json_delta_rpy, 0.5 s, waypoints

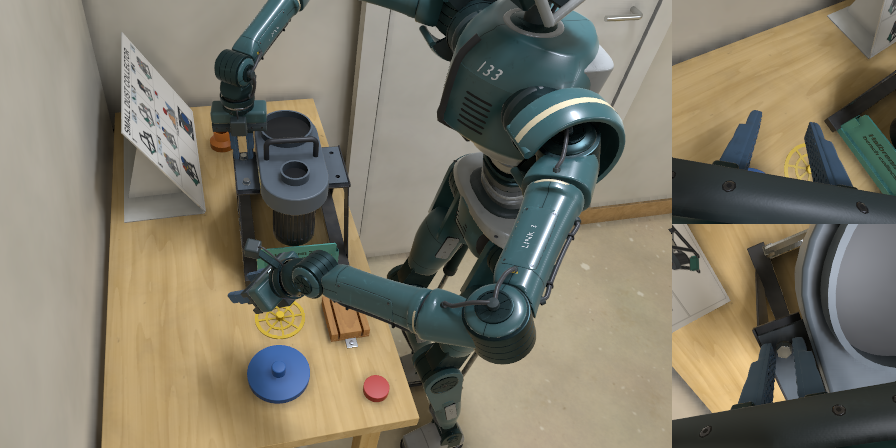R 510 -188 222, -4 0 -100, -99 16 4, 19. L 550 153 186, 51 -51 -69, -71 -71 0, 45. Base. Camera 598 860 1084, -20 -67 -72, -97 22 6

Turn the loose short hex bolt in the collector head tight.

{"right": {"position": {"x": 0.3, "y": -0.1, "z": 0.3}, "rotation": {"roll": 2.0, "pitch": -0.9, "yaw": 45.5}}, "left": {"position": {"x": 0.0, "y": 0.1, "z": 0.0}}, "base": {"forward": 0.0, "left": 0.1, "turn_left": 0.0}}
